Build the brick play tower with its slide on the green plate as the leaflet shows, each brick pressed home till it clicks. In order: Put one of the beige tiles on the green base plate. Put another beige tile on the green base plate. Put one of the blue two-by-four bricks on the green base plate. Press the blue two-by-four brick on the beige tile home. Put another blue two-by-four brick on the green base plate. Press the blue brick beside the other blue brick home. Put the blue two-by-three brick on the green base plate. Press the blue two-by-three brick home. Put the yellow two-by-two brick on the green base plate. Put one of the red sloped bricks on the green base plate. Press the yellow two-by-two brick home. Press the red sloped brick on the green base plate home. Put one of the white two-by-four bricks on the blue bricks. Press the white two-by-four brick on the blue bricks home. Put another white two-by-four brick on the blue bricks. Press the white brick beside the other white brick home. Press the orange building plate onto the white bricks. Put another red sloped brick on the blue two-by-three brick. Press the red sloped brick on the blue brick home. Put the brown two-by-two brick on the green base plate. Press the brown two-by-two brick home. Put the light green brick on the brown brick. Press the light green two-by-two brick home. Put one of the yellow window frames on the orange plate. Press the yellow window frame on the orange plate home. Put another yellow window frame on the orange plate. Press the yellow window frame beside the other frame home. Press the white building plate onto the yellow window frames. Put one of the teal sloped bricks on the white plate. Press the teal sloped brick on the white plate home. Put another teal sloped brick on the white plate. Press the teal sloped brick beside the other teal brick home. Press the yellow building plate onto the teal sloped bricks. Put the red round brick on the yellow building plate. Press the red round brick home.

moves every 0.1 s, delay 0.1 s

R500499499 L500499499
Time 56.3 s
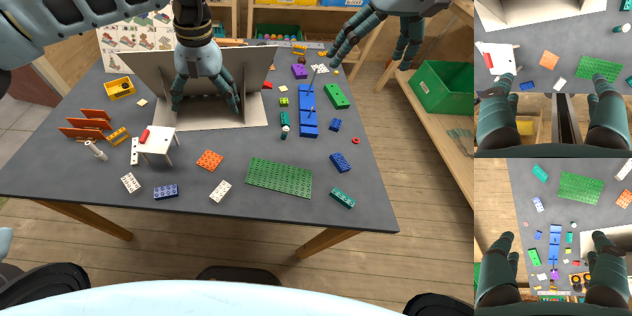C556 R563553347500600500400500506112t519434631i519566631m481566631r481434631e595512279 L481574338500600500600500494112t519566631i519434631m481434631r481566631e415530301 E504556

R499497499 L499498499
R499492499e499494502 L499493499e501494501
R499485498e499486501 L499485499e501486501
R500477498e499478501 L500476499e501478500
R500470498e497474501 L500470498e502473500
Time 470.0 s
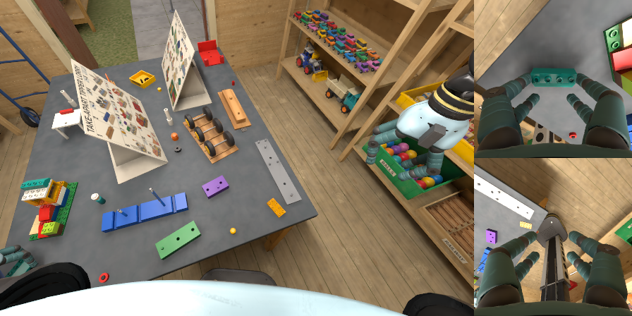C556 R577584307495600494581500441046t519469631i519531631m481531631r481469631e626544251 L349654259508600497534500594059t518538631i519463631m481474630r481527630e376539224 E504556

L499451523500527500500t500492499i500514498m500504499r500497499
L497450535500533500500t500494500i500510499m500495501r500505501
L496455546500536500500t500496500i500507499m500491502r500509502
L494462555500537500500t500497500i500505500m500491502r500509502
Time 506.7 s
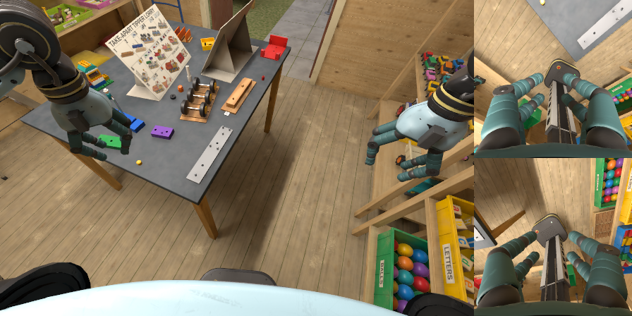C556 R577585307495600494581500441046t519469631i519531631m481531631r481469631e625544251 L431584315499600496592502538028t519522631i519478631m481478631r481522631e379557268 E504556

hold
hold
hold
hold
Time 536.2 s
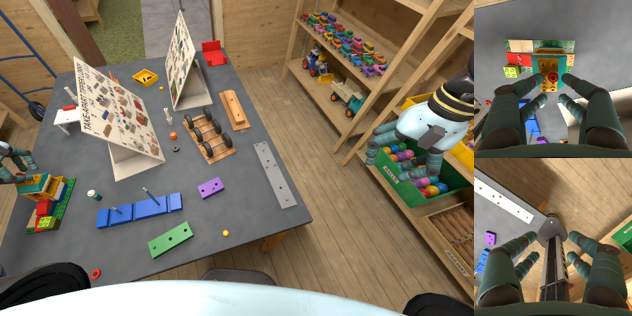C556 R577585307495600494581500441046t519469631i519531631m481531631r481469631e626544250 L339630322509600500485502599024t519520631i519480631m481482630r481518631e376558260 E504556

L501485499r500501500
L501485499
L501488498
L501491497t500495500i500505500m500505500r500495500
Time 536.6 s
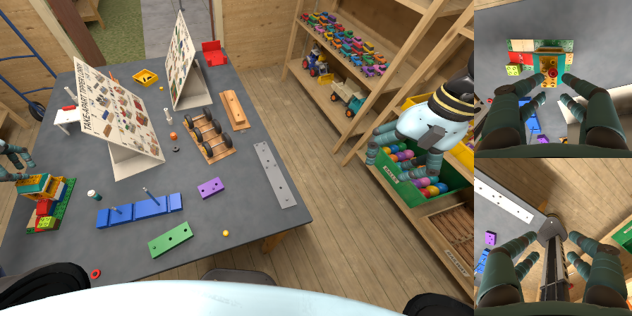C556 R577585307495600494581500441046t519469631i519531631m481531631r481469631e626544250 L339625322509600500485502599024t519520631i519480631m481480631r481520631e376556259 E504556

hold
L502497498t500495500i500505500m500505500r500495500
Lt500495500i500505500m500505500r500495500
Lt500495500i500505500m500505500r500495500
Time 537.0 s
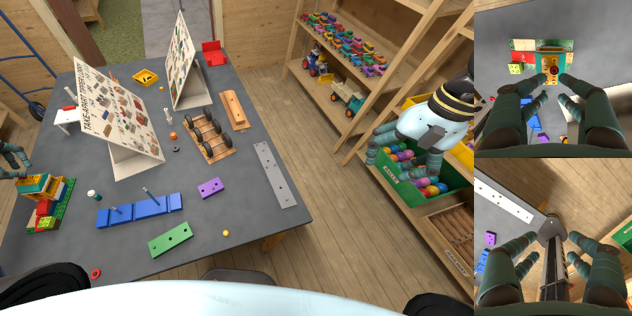C556 R577585307495600494581500441046t519469631i519531631m481531631r481469631e626544250 L339624322509600500485502599014t519515631i519484631m481485631r481515631e375556258 E504556

L501499499t500495500i500505500m500505500r500495500
Lt500495500i500505500m500505500r500495500
Lt500495500i500505500m500505500r500495500
Lt500495500i500505500m500505500r500495500
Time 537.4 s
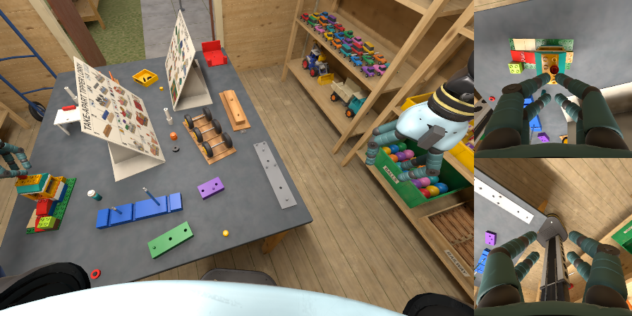C556 R577585307495600494581500441046t519469631i519531631m481531631r481469631e626544250 L339624322509600500485502599002t519509631i519490631m481491631r481509631e375556259 E504556

Lt500496500i500505500m500504500r500495500
L501500499t500496499i500506498m500506498r500494498
L501503499t500495498i500507497m500507497r500493497
L501506499
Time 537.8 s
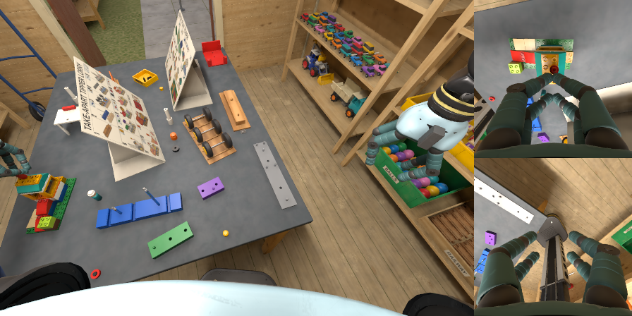C556 R577585307495600494581500441046t519469631i519531631m481531631r481469631e626544250 L339624322509600500485502599000t519506631i519493631m481494631r481506632e375556259 E504556

L500507499
L500507499
L500505499
L500505499
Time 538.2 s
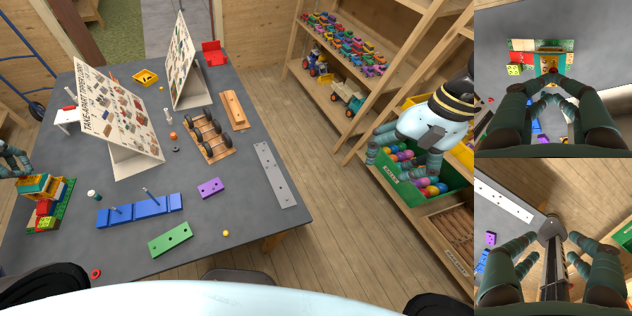C556 R577585307495600494581500441046t519469631i519531631m481531631r481469631e626544250 L339626322509600500485502599000t519505631i519493631m481494631r481506631e375557259 E504556

L500505499t500494498i500510496m500510496r500490496
L500506499
L499506499
L498507498
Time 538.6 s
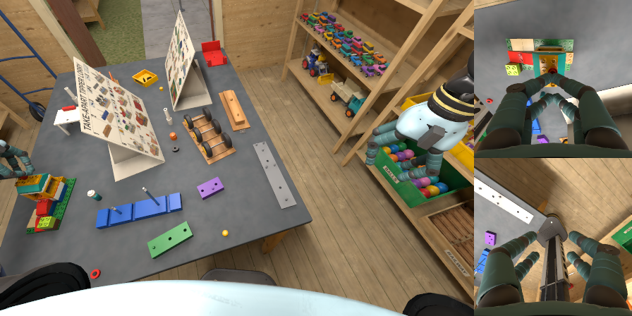C556 R577585307495600494581500441046t519469631i519531631m481531631r481469631e625544251 L338627322509600500485501599000t518504631i519493631m481494631r481506632e375557260 E504556

L498507498500500499500
L498506498
L498504498
L498501498t500494497i500511495m500510495r500490495
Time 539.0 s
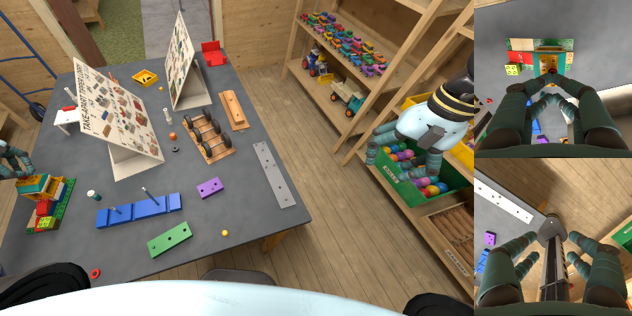C556 R577585307495600494581500441046t519469631i519531631m481531631r481469631e625544251 L338627322509600500485501599000t518504631i519493631m481494632r481506632e375557260 E504556

L498496498t500493497i500512495m500512495r500489495
L499491498i500512494m500512494r500488494
L500484498t500501499i500504497m500503497r500497497
L501478498t500516501i500488500m500487500r500513500
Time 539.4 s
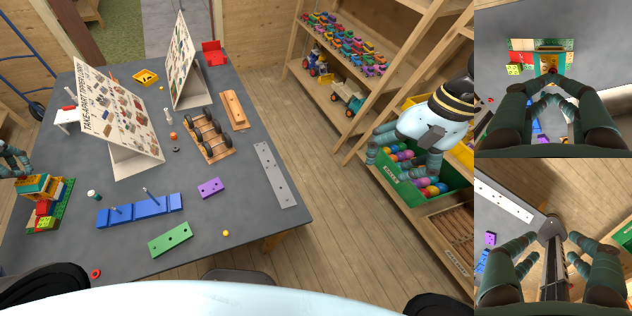C556 R577585307495600493581500441046t519469631i519531631m481531631r481469631e626544250 L339625322509600500485502599000t518505631i519493631m481494631r481506631e376556259 E504556

L502478498t500524500i500477500m500476500r500524500
L501481498t500523500i500477500m500477500r500524500
L501488499i500484500
hold
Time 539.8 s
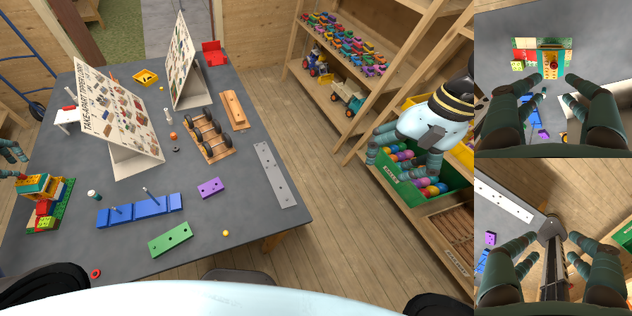C556 R577585307495600494581500441046t519469631i519531631m481531631r481469631e626544251 L339619322509600500485501599041t518529631i519472631m481472631r481528631e375554258 E504556

Lm500497500r500503500
hold
hold
L500504499501500501500t500488500i500512500m500512500r500488500
L500510499
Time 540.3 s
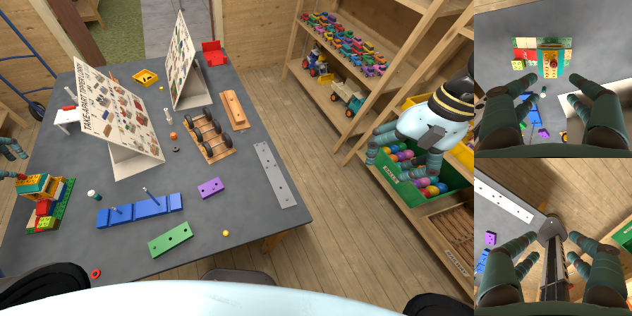C556 R577585307495600494581500441046t519469631i519531631m481531631r481469631e626544250 L339619322509600500485501599042t518529631i519471631m481471631r481529631e375554258 E504556

L499514499501499501500t500488500i500512500m500512500r500488500
L500514499t500495500i500505500m500505500r500494500
L500510499t500495500i500505500m500505500r500495500
L501505498501500500500t500495500i500505500m500505500r500495500
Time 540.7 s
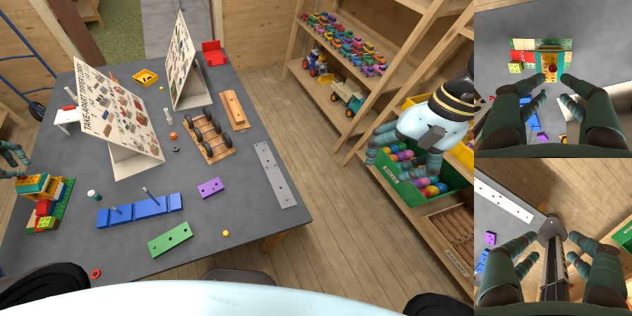C556 R577585307495600494581500441046t519469631i519531631m481531631r481469631e626544250 L339623322509600501484501599019t518517631i519482631m481482631r481518631e375555258 E504556

Lt500495500i500505500m500505500r500494500
Lt500495500i500505500m500505500r500495500
Lt500495500i500505500m500505500r500495500
Lt500495500i500505500m500505500r500494500
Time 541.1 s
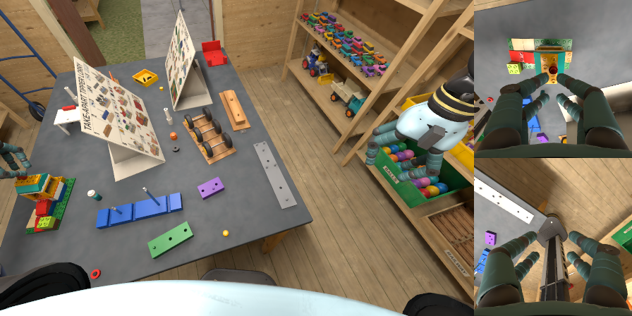C556 R577585307495600494581500441046t519469631i519531631m481531631r481469631e626544250 L339624322509600502484500599007t518511631i519488631m481488631r481512631e375555257 E504556

Lt500495500i500505500m500505500r500495500
Lt500495500i500505500m500505500r500494500
Li500505500m500505500
Lt500496499i500506498m500506498r500494498
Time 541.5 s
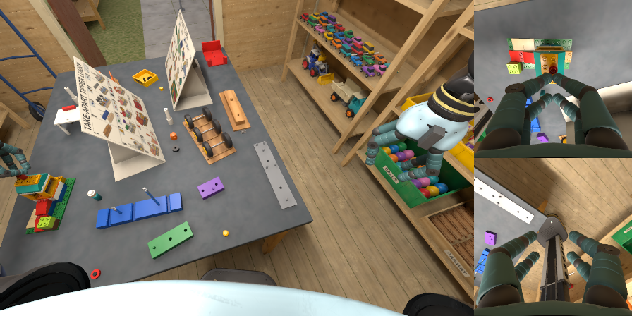C556 R577585307495600494581500441046t519469631i519531631m481531631r481469631e626544250 L339624322509600502484500599000t518506632i519492632m481493632r481507632e375555257 E504556

L500503499t500491495i500514493m500514493r500486493
L500506499t500495498i500507497m500506497r500493497
L500508500
L500507500
L499506500t500497499i500505498r500494498
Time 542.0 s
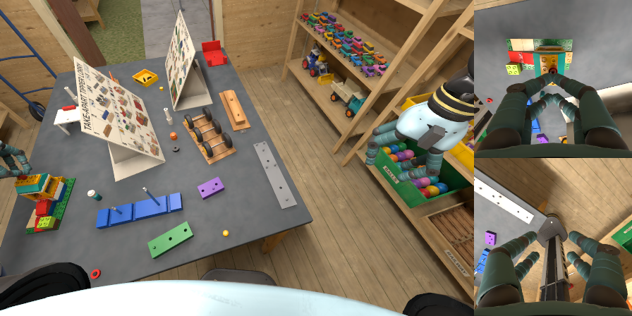C556 R577585307495600494581500441046t519469631i519531631m481531631r481469631e626544250 L338626322509600502484500599000t518505631i519493631m481494631r481506631e375556258 E504556

L499505499m500505498r500495498
L499506499t500492496i500513494m500513494r500487494
L499507500t500486493i500521489m500521489r500479488
L498508500t500485492i500523487m500523487r500477486
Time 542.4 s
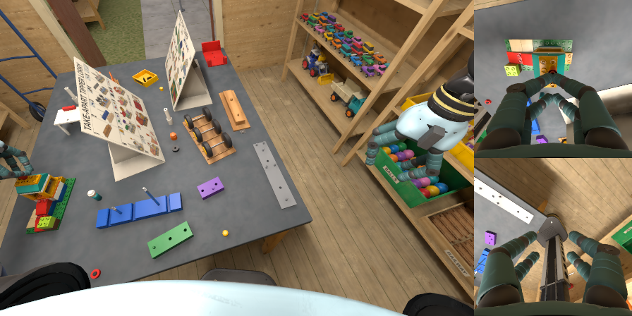C556 R577585307495600494581500441046t519469631i519531631m481531631r481469631e625544251 L338627322508600502484499599000t518505631i519494631m481494631r481505631e375557260 E504556

hold
hold
Lr500478487
L498505499
